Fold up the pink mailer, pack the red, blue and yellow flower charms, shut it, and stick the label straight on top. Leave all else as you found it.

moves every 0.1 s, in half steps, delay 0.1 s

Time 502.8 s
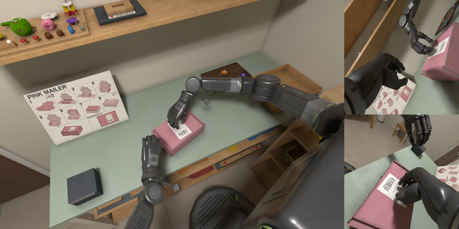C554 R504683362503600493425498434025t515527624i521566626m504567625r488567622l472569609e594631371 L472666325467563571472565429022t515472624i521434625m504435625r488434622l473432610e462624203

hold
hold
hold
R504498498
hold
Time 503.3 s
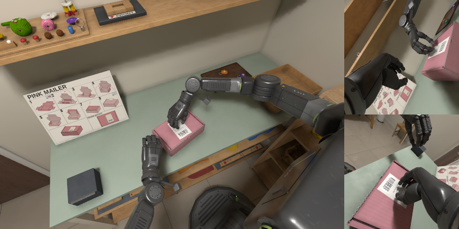C554 R504683362503600493425498434025t515527624i521566626m504567625r488567622l472569609e594631371 L472666325467562571472565429022t515472624i521434625m504435625r488434622l473432610e462624203

hold
hold
R503510500
R504520498
R505506494
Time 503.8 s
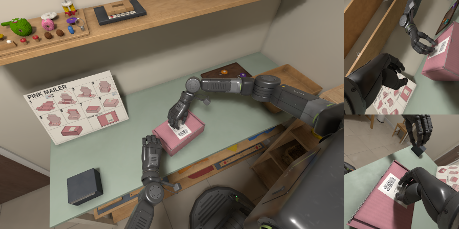C554 R504685362503600493425498434025t515527624i521566626m504567625r488567622l472569609e594631371 L472666325467562571472565429022t515472624i521434625m504435625r488434622l473432610e461624203

R511484488
R526478472
R538490459e542496517 L504496498
R532510467
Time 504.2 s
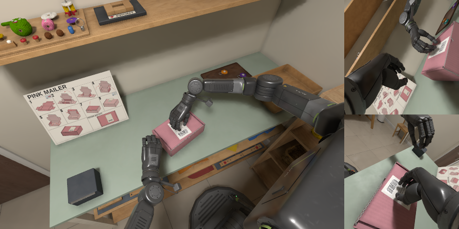C554 R507683358503600493425498434025t514527624i521566626m504567625r488567622l472569609e597632372 L472666325467562571472565429022t515472624i521434625m504435625r488434622l473432610e461624203

R517518485
R504498496 L501498501
R501470499
R501468499
